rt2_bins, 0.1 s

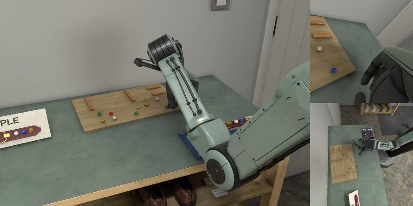R 612 -187 909, -1 0 -100, 24 -97 0, 7, tips 22 37 129, 24 75 131, 8 52 89, -13 48 79. Base. Camera -10 431 1393, 68 -56 -48, -64 -77 -1

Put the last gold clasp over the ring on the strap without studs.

0 143 132 127 128 128 115 238 128 128 128 128 128 128 128 128 128 128 128 128 128 128 128
